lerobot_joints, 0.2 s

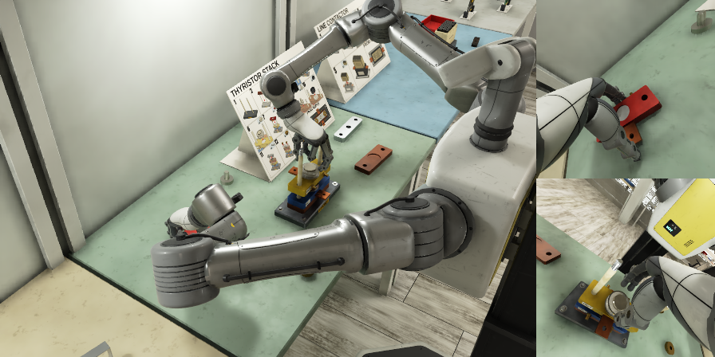R joints 103 44 -111 89 -39 85 45, 493 -100 146, 0 0 -100, -100 -3 0, 54, tips 13 16 134, 27 85 135, 7 86 136, -11 47 61. L joints 72 66 -98 118 31 -54 93, 641 233 16, 0 0 -100, -100 4 0, 96, tips 9 5 134, 26 -107 136, 7 -107 135, -11 -43 72. Torso joints 657. Base. Camera -81 903 987, 46 -64 -62, -81 -58 0
{"right_j1.pos": 102.7, "right_j2.pos": 43.8, "right_j3.pos": -111.1, "right_j4.pos": 89.2, "right_j5.pos": -39.3, "right_j6.pos": 85.3, "right_j7.pos": 44.7, "right_grip.pos": 52, "right_thumb_x.pos": 12.9, "right_thumb_y.pos": 15.8, "right_thumb_z.pos": 133.6, "right_index_x.pos": 26.8, "right_index_y.pos": 85.2, "right_index_z.pos": 135.4, "right_middle_x.pos": 7.2, "right_middle_y.pos": 86.5, "right_middle_z.pos": 135.6, "right_ring_x.pos": -10.8, "right_ring_y.pos": 46.5, "right_ring_z.pos": 60.5, "left_j1.pos": 72.2, "left_j2.pos": 65.7, "left_j3.pos": -98.3, "left_j4.pos": 117.7, "left_j5.pos": 30.9, "left_j6.pos": -53.9, "left_j7.pos": 92.8, "left_grip.pos": 93, "left_thumb_x.pos": 9.5, "left_thumb_y.pos": 5.1, "left_thumb_z.pos": 134.2, "left_index_x.pos": 25.5, "left_index_y.pos": -107.4, "left_index_z.pos": 135.7, "left_middle_x.pos": 6.9, "left_middle_y.pos": -107.0, "left_middle_z.pos": 135.0, "left_ring_x.pos": -10.8, "left_ring_y.pos": -43.5, "left_ring_z.pos": 71.5, "t1.pos": 657.2, "forward.pos": 0.0, "left.pos": 0.0, "turn_left.pos": 0.0}

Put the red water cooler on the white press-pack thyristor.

{"right_j1.pos": 106.0, "right_j2.pos": 45.3, "right_j3.pos": -110.0, "right_j4.pos": 89.3, "right_j5.pos": -37.1, "right_j6.pos": 88.8, "right_j7.pos": 45.3, "right_grip.pos": 68, "right_thumb_x.pos": 12.1, "right_thumb_y.pos": 8.7, "right_thumb_z.pos": 133.5, "right_index_x.pos": 25.8, "right_index_y.pos": 94.8, "right_index_z.pos": 135.4, "right_middle_x.pos": 7.2, "right_middle_y.pos": 95.3, "right_middle_z.pos": 135.6, "right_ring_x.pos": -10.8, "right_ring_y.pos": 43.3, "right_ring_z.pos": 67.9, "left_j1.pos": 72.2, "left_j2.pos": 65.7, "left_j3.pos": -98.3, "left_j4.pos": 117.7, "left_j5.pos": 30.9, "left_j6.pos": -53.8, "left_j7.pos": 92.8, "left_grip.pos": 95, "left_thumb_x.pos": 9.5, "left_thumb_y.pos": 6.5, "left_thumb_z.pos": 133.8, "left_index_x.pos": 25.5, "left_index_y.pos": -108.0, "left_index_z.pos": 135.5, "left_middle_x.pos": 6.9, "left_middle_y.pos": -108.8, "left_middle_z.pos": 135.1, "left_ring_x.pos": -10.8, "left_ring_y.pos": -43.5, "left_ring_z.pos": 71.8, "t1.pos": 656.9, "forward.pos": -0.1, "left.pos": 0.0, "turn_left.pos": 0.0}
